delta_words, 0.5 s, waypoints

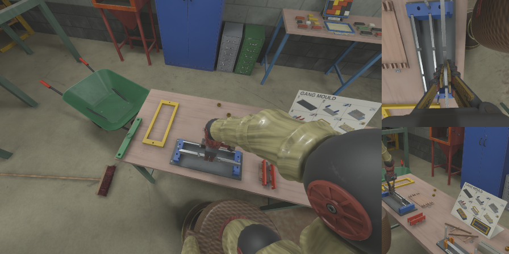R 95 738 282, 1 100 1, -23 1 -97, 7. Base. Camera 872, 0 84 53, 100 0 0

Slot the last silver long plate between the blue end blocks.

R left 10 down 36 near 12 tipaway 0 close 7 B500500500
